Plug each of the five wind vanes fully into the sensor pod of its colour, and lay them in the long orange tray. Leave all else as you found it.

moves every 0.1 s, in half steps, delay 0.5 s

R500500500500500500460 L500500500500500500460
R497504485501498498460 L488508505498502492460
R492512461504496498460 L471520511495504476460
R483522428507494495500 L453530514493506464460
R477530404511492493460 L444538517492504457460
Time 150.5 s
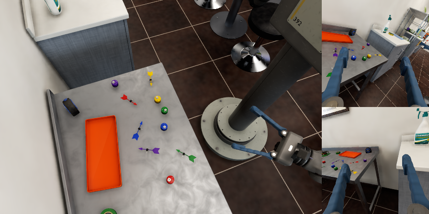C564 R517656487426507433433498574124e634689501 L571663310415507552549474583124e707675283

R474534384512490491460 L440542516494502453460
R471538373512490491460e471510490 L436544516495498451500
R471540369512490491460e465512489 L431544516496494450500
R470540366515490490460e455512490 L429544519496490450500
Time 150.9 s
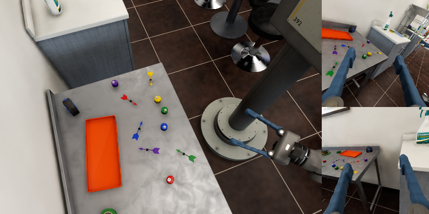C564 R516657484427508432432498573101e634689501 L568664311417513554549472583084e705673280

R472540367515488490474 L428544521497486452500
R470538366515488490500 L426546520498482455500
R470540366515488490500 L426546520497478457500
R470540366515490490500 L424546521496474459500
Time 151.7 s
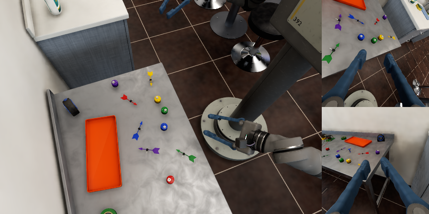C564 R507670443437526427424495564026e623692499 L546679317432555549523454585044e671664266

R469540368515488490500e404502450 L433540517485460473500
R469540368515490490500e405500441 L436538516483460474500e392468540
R469542368515490490500e407498433 L439536514479462476500e392448535
R470542366515490490500e410496424 L442534513478462478500e391428534
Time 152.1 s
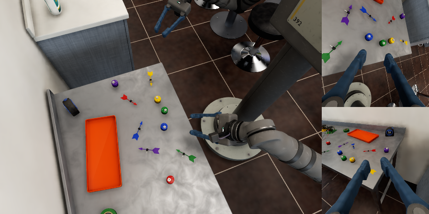C564 R502676421443535426420495559026e610693495 L533687320439571537498453588044e651664269

R470542366515488490500e412492416 L445536512475462479500e391420542
R470540366513488489500e415488410 L447534512472464480500e390416552
R470540366513488489500e416482409 L451534509472464480500e392414565
R470540366515488490500e410466424 L455534507470466480500e394416580
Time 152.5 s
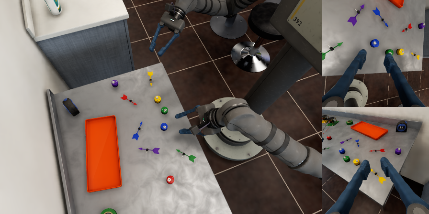C564 R497683399450544425416495554026e595694487 L522693323446582518472462588044e633661276

R470542366515488490500e403452431 L463536504470470483500e410428585
R469542369515490490500e402442433 L472538505476476486500e428446581
R470544370515490490500e410438424 L483530502482484492500e452468560
R470544370514490492500e417436411 L491518500
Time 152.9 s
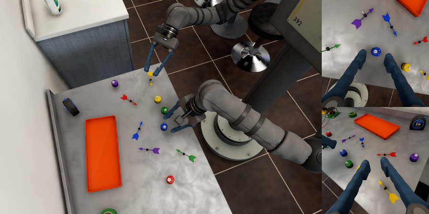C564 R493690377457552426412496548026e580693474 L513700326455589496450479584044e615649283

R472544378512490491500e428434408
R473542390512490491500e441436406
R479542412511492493500e461450415 L500502500500500500500
R485544438
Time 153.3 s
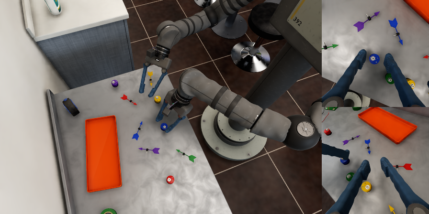C564 R488697355465560428409497542026e565686462 L507706327467591475435497576044e599637295

R491538463504498498500
R495524481 L501500503
hold
hold
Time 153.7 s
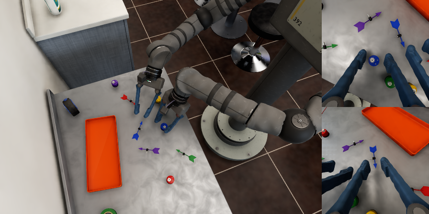C564 R484704335473567431407499536026e553676447 L506707326468590472434500575044e596635300

L500500500
hold
L500504500
L501522498e498500503
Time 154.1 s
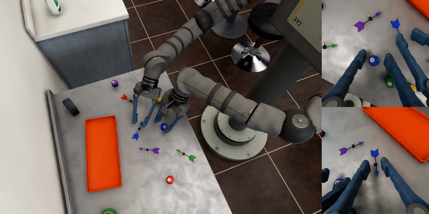C564 R482709329475569432406500534026e551672438 L506708326468590472434500575044e596635300

L501538498e496502507
L501544498e495502509
L501538498e498504508
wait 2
L502504501501500498500
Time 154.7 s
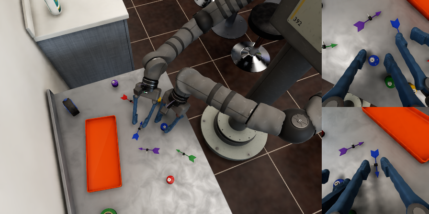C564 R482709328475569432406500534026e551672437 L506708326468590472434500575044e596636300

L502502501501500498460
L500502500500500500460
L500500500500500500460
hold
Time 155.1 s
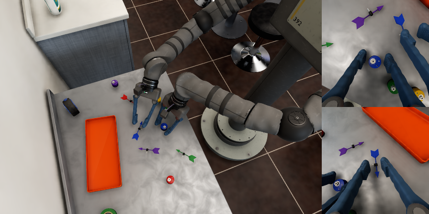C564 R482709328475569432406500534026e551672437 L506715326468590472433500575044e596636301

L500500500500500500467
hold
L500498500
L500492500500506500500
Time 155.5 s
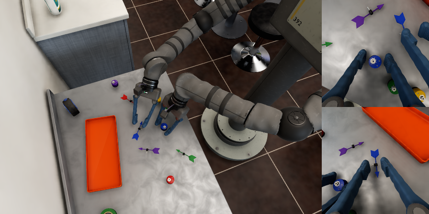C564 R482709328475569432406500534026e551672437 L507715326469591472433500575044e596636301

L499488502500516500500e504482484
L499488502500528500500e508474474
L497490501500538500500
L499494502500542500500
L499496502502546501500
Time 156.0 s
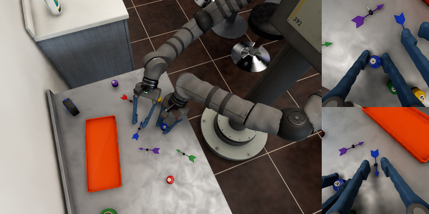C564 R482709328475569432406500534026e551672437 L507715326468591472434500575028e596636301

L499496502502546501500
L499494502502548501500
L500496504500548500500
L498496503500548500500
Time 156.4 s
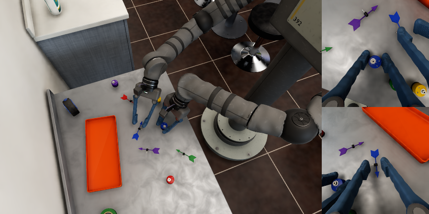C564 R482709328475569432406500534026e551672437 L506713326465590476444500583028e597633298

L500496504500546500500
L501496503501546498500
L500496504501546498500
L500496504500546500500
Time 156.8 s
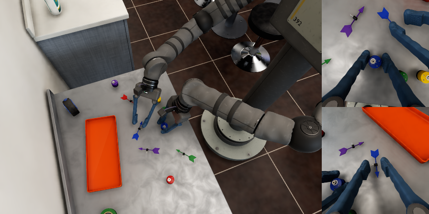C564 R482709328475569432406500534026e551672437 L506713327460591486467500594028e600633292

L500498504502546501500
L501500505502548501500
L501502505502548501500
L501502503500548500500
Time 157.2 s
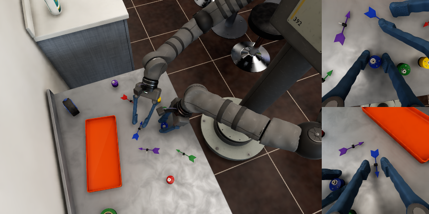C564 R482709328475569432406500534026e551672437 L506712327458591497493500600028e603632288

L502504504500546500500
L502504504500546500500
L502504504502546501500
L501504503502548501500
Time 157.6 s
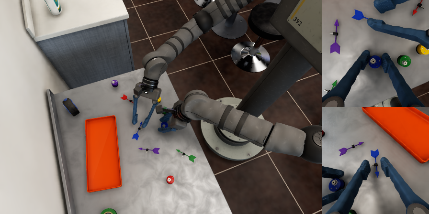C564 R482709328475569432406500534026e551672437 L506712328459591508520500598028e605632286

L501504503500548500500
R500504500 L502504504500548500500
R501518503 L502502504500546500500
R502530504501500498500 L502502504500546500500
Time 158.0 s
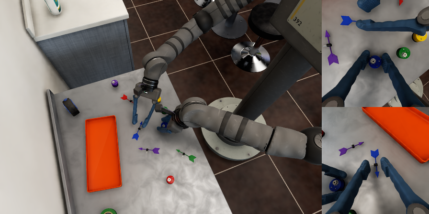C564 R482709328475569432406500534026e551672437 L506712329462591519545500589028e606633285

R502536504 L501502503500546500500
R501530503500500500483 L502504501500544500500
L502510501500534500500
R500508500 L502512501500522500516
